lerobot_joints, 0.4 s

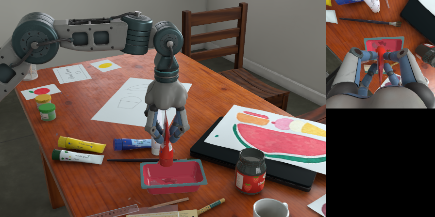R joints 58 49 42 59 1 79 52, 3 -607 163, 0 1 -100, -94 -34 0, 30, tips 0 -26 156, 23 0 156, 0 23 156, -25 0 156. Torso joints 514. Camera -757 -203 686, 79 -41 -46, -47 -88 -1
{"j1.pos": 58.1, "j2.pos": 48.7, "j3.pos": 42.1, "j4.pos": 59.2, "j5.pos": 1.4, "j6.pos": 79.2, "j7.pos": 52.1, "grip.pos": 19, "thumb_x.pos": 0.0, "thumb_y.pos": -25.7, "thumb_z.pos": 155.8, "index_x.pos": 22.8, "index_y.pos": 0.0, "index_z.pos": 155.8, "middle_x.pos": 0.0, "middle_y.pos": 23.2, "middle_z.pos": 155.8, "ring_x.pos": -24.8, "ring_y.pos": 0.0, "ring_z.pos": 156.0, "t1.pos": 514.1}

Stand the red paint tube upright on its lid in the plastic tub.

{"j1.pos": 67.9, "j2.pos": 38.6, "j3.pos": 49.4, "j4.pos": 47.2, "j5.pos": 1.5, "j6.pos": 83.6, "j7.pos": 52.5, "grip.pos": 9, "thumb_x.pos": 0.0, "thumb_y.pos": -19.5, "thumb_z.pos": 153.3, "index_x.pos": 12.6, "index_y.pos": 0.0, "index_z.pos": 151.3, "middle_x.pos": 0.0, "middle_y.pos": 12.6, "middle_z.pos": 151.0, "ring_x.pos": -13.8, "ring_y.pos": 0.0, "ring_z.pos": 151.0, "t1.pos": 514.1}
